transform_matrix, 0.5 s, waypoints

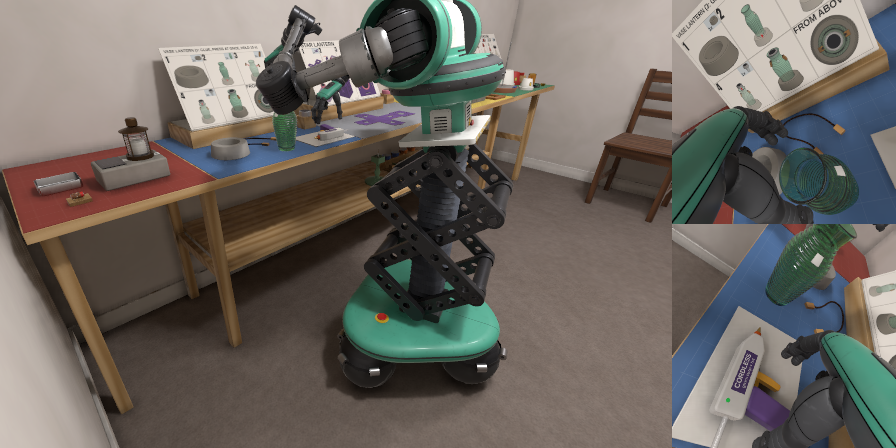R 485 -234 823, -1 -1 -100, 46 89 -2, 92, tips 15 -6 124, 24 101 125, 6 101 125, -10 40 66, -21 39 60. L 539 -14 966, 0 0 -100, -99 10 0, 81, tips 15 1 124, 24 -96 126, 6 -95 125, -10 -40 66, -21 -39 60. Base. Camera -217 1035 1151, 41 -77 -49, -88 -47 0
right matrix: -0.886 0.463 -0.008 0.485 0.463 0.886 -0.014 -0.234 0.000 -0.016 -1.000 0.823; gripper: 0.092; thumb: 0.015 -0.006 0.124; index: 0.024 0.101 0.125; middle: 0.006 0.101 0.125; ring: -0.010 0.040 0.066; little: -0.021 0.039 0.060
left matrix: -0.101 -0.995 0.004 0.539 -0.995 0.101 -0.001 -0.014 0.000 -0.004 -1.000 0.966; gripper: 0.081; thumb: 0.015 0.001 0.124; index: 0.024 -0.096 0.126; middle: 0.006 -0.095 0.125; ring: -0.010 -0.040 0.066; little: -0.021 -0.039 0.060
base: 0.000 0.000 0.000

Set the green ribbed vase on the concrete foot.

right matrix: -0.882 0.471 -0.005 0.485 0.471 0.882 -0.006 -0.234 0.001 -0.007 -1.000 0.822; thumb: 0.015 -0.007 0.124; index: 0.024 0.100 0.125
left matrix: -0.092 -0.996 0.001 0.539 -0.996 0.092 0.001 -0.016 -0.001 -0.001 -1.000 0.925; gripper: 0.079; thumb: 0.015 0.000 0.125; index: 0.024 -0.093 0.126; ring: -0.010 -0.041 0.066
